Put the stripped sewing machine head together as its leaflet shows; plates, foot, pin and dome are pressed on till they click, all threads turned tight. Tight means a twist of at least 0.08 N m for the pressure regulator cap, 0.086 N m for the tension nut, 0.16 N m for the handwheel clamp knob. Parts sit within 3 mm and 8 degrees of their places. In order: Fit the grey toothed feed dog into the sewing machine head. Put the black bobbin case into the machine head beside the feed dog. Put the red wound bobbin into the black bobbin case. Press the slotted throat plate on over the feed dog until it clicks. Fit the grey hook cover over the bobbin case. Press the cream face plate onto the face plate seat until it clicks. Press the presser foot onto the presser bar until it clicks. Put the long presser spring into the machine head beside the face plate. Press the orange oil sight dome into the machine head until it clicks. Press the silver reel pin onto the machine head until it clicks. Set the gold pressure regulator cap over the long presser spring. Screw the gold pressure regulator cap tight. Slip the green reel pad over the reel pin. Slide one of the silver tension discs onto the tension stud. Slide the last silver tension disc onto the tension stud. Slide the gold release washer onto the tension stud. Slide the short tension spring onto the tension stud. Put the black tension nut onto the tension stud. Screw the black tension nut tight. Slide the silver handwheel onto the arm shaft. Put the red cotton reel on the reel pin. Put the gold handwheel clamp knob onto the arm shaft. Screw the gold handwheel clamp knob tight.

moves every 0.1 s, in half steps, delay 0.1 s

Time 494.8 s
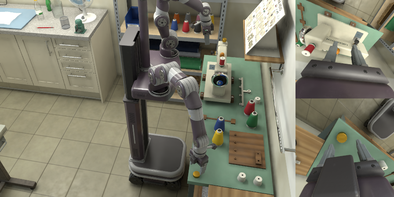C543 R553849479500600500445500584068e538732511 L589768671514599501506498600043e518680668

R497510492
R498502496499502499500
hold
R499498501500500500500
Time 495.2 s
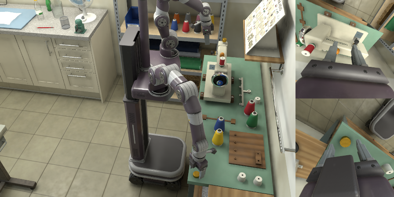C543 R552851477500600500447500585068e537734510 L589768671514599501506498600043e518680668

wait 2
R500498503
hold
R502498504e504494496 L499500504e500502500
L500500506
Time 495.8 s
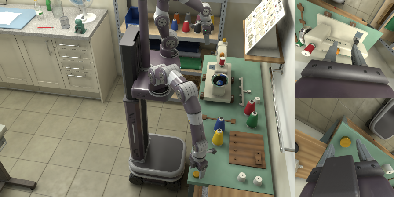C543 R552852477500600500447500585068e538734510 L589768671514599501506498600043e518680668

R502498504 L499500504
R500496503
hold
R499498501500500500487
